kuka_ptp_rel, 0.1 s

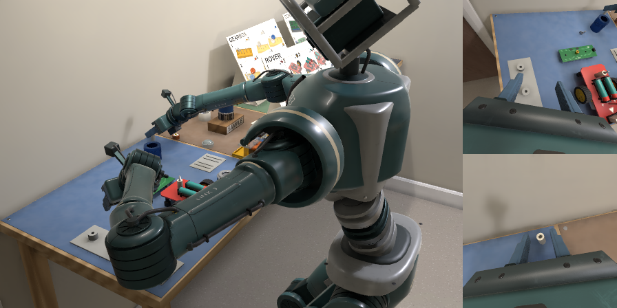R joints 75 20 -98 38 -126 26 47, 776 -240 33, 78 0 -62, 0 -100 0, 41. L joints 71 79 -82 131 -125 49 39, 452 248 130, 62 -27 -74, -41 -91 -1, 66. Torso joints 365. Base. Camera -257 911 745, 47 -75 -47, -85 -52 0

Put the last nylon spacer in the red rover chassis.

R: PTP_REL {A1 -0.01, A2 -0.05, A3 0.02, A4 -0.09, A5 0.07, A6 -0.01, A7 -0.09}
